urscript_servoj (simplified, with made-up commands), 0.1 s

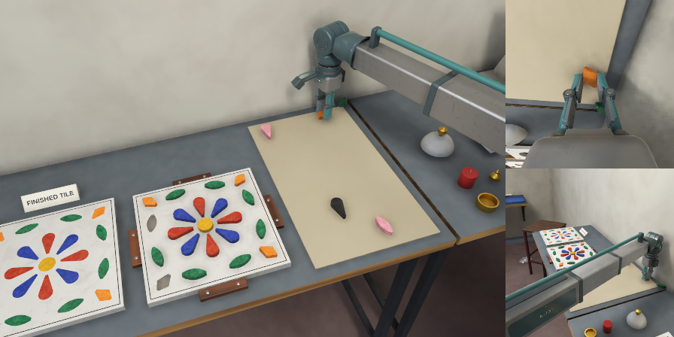R joints -11 91 190 191 0 -91 -77, 876 161 28, 0 0 -100, 100 -3 0, 24. Torso joints 557. Base. Camera 69 776 780, 65 -30 -70, -46 -89 -4
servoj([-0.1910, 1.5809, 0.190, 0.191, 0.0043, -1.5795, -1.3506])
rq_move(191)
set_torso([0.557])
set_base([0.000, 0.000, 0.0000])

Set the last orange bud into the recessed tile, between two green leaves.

servoj([-0.1909, 1.5832, 0.190, 0.191, 0.0044, -1.5820, -1.3507])
rq_move(218)
